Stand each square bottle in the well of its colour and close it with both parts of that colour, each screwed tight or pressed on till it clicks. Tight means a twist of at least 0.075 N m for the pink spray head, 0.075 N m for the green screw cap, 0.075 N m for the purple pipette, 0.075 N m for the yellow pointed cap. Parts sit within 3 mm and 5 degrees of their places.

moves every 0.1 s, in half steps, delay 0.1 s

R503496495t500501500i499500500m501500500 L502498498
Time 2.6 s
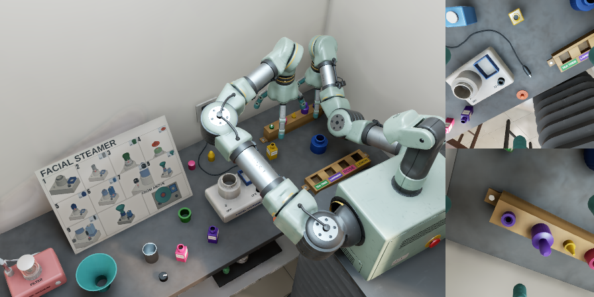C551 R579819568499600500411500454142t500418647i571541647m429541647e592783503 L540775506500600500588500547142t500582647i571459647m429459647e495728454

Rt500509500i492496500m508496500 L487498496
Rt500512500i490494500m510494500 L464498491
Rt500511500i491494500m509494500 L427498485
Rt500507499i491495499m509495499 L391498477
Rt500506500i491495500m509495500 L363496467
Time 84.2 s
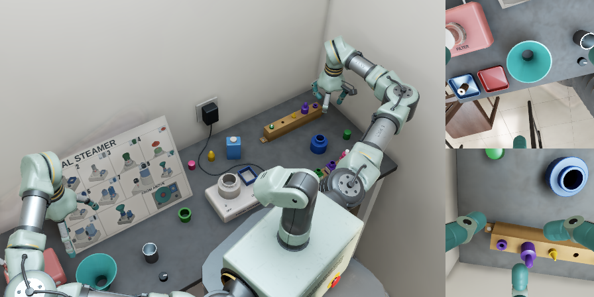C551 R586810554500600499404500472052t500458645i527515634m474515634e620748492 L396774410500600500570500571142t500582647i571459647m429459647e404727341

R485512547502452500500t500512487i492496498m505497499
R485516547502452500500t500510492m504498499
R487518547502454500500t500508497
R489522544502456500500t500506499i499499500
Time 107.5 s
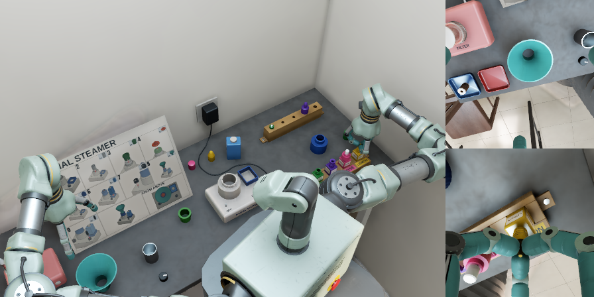C551 R612825515500600501587501451005t500491630i509506630m491506630e650765455 L395775409500600500570500571142t500582647i571459647m429459647e404728341

R504498497
R504494497t500506496i490494493m510494493
Rt500500499i500500499m500500499
Rt500498499i501501499m499501499
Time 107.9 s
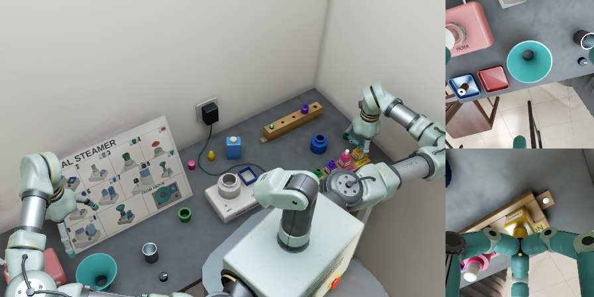C551 R612825515500600500587500451004t500490631i509505631m491506632e650765455 L395775410500600500570500571142t500582647i571459647m429459647e404728341

R501496496t500497499i503502499m498502499
hold
Rt500498500m498501500
R499486496t500494501i504502501m495502501
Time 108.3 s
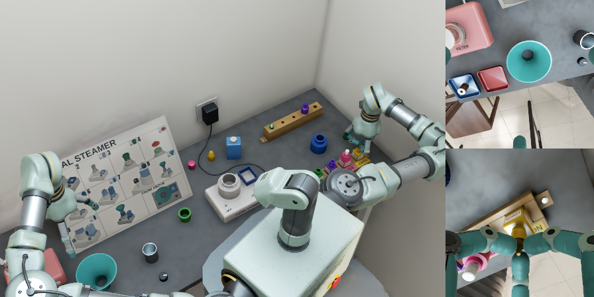C551 R612824515500600500587500451010t500488630i511507630m489507631e651764455 L396774410500600500570500572142t500582647i571459647m429459647e404727341

R500470498t500494502i504502502
R500464498i504502502m496502502e499494504
R500470498m498501501
hold
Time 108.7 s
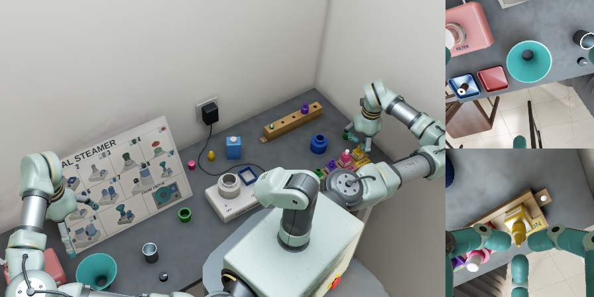C551 R612820515500600500587500451020t500482632i515509632m484509632e651763455 L396774410500600500570500571142t500582647i571459647m429459647e404727341

hold
hold
hold
R485484504t500497500i503501500m497501500
R465472512
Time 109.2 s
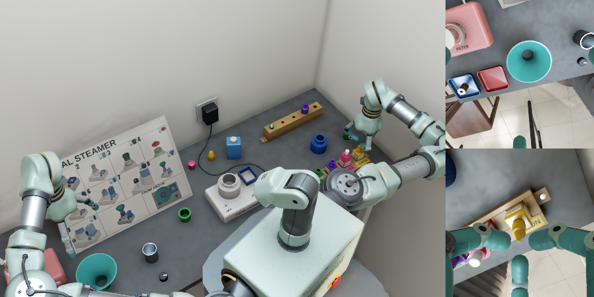C551 R612820515500600500587500451022t500481632i516510632m483510632e651763455 L396774410500600500570500571142t500582647i571459647m429459647e404727341

R431466525500498500500i502501500
R401468538500496500500
R374478548500494500500e436476605
R361486554500492500500e423470613
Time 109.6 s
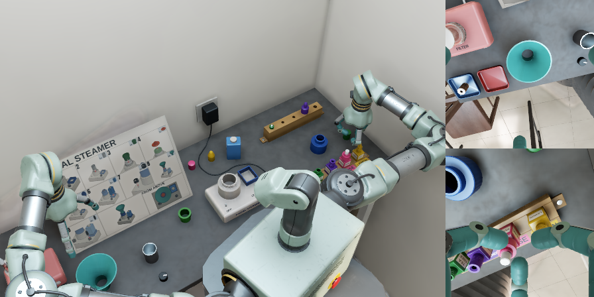C551 R599815520500600500588500453027t500479632i518510632m481510632e645760467 L396774410500600500570500572142t500582647i571459647m429459647e404727341

R355494555500492500500e411464613
R355498555502492500500
R355504555502492500500
R355508555
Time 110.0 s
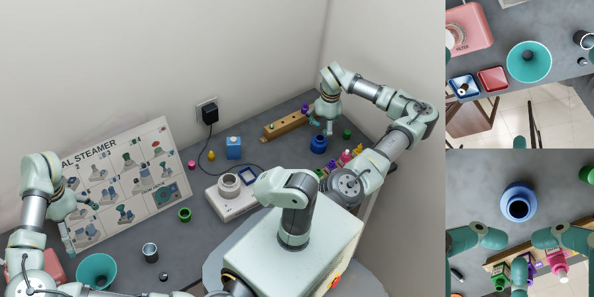C551 R576815530500600500590499457027t500479632i518510632m481510632e630753484 L396774410500600500570500571142t500582647i571459647m429459647e404727341

R357516555500494502500
R357524555500494502500
R362534552502492502500
R374542548502492502500
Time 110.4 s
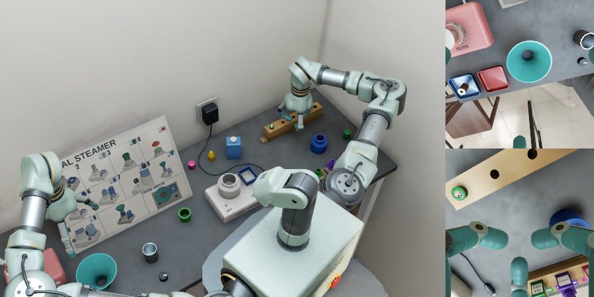C551 R553819539500600499592499460027t500479632i518510632m481510632e609747498 L396774410500600500570500571142t500582647i571459647m429459647e404727341

R402548536
R433548523
R465534510
hold
